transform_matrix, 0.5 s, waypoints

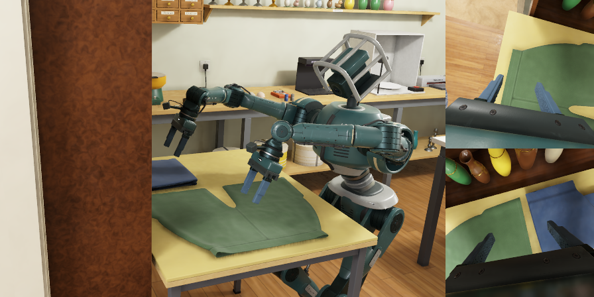R 646 -281 985, 41 -8 -91, -22 -98 -1, 110. L 631 158 971, 41 -8 -91, -21 -98 -1, 67. Base. Camera 1495 1173 1554, -56 -76 -32, -81 58 5
right matrix: 0.884 -0.217 0.415 0.646 -0.201 -0.976 -0.082 -0.281 0.423 -0.011 -0.906 0.985; gripper: 0.110
left matrix: 0.888 -0.209 0.410 0.631 -0.192 -0.978 -0.081 0.158 0.418 -0.007 -0.908 0.971; gripper: 0.067
base: 0.000 0.000 0.000

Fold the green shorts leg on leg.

right matrix: 0.883 -0.217 0.415 0.646 -0.201 -0.976 -0.082 -0.281 0.423 -0.011 -0.906 0.985
base: 0.011 0.000 0.000
